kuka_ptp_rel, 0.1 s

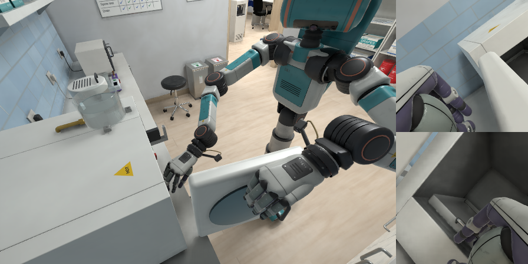R joints 72 5 -87 62 10 -39 72, 711 138 975, 45 17 -88, 82 32 48, 30, tips 15 28 122, 21 67 123, 4 81 124, -12 78 121, -29 80 107. L joints 49 70 -26 106 62 -58 27, 587 374 1194, 39 -11 -92, -92 3 -39, 5, tips 15 -38 122, 21 -58 122, 4 -57 123, -12 -58 120, -28 -60 108. Torso joints 466. Camera 756 503 1566, -28 -69 -67, -90 43 -6

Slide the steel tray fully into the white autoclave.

R: PTP_REL {A1 -0.27, A2 3.63, A3 -0.26, A4 6.74, A5 -0.75, A6 -2.79, A7 1.09}
R: GRIP(47.9)
R: SET_thumb({thumb_x 0.0, thumb_y -3.4, thumb_z 0.0})
R: SET_index({index_x 0.0, index_y 2.5, index_z 0.5})
R: SET_middle({middle_x -0.1, middle_y -8.6, middle_z 1.6})
R: SET_ring({ring_x 0.1, ring_y 6.2, ring_z -2.8})
R: SET_little({little_x 0.8, little_y -4.9, little_z 1.1})
L: PTP_REL {A1 -0.22, A2 -0.15, A3 -0.11, A4 0.71, A5 -0.68, A6 -0.14, A7 0.88}
L: GRIP(5.1)
